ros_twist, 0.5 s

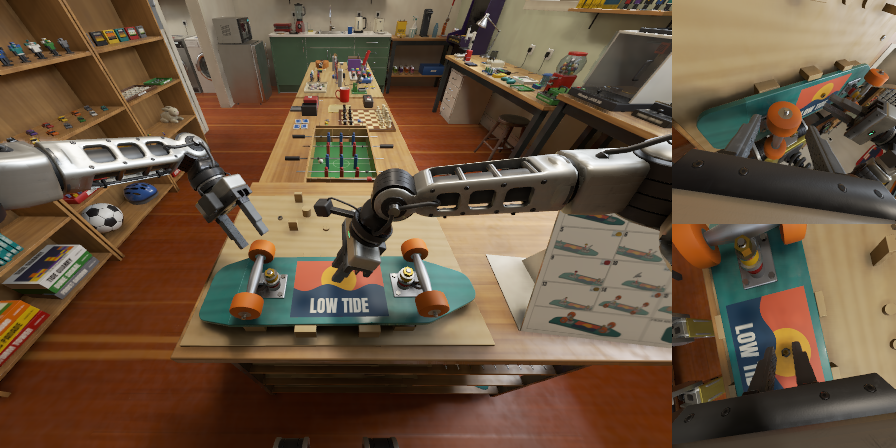R 380 -5 76, -1 38 -92, 100 1 -1, 23. L 445 182 109, -48 -56 -67, -2 -77 64, 63. Base. Head 0 45. Camera 121 0 470, 71 0 -71, 0 -100 0

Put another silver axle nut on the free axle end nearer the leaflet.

right_twist: {linear: {x: 0.035, y: -0.062, z: 0.097}, angular: {x: -0.30, y: 0.29, z: -0.75}}
right_gripper: {position: 0.023}
left_twist: {linear: {x: 0.000, y: 0.000, z: 0.000}, angular: {x: 0.00, y: 0.00, z: 0.00}}
left_gripper: {position: 0.063}
cmd_vel: {linear: {x: 0.000, y: 0.000}, angular: {z: 0.000}}
head: {pan: 0.00, tilt: 0.00}
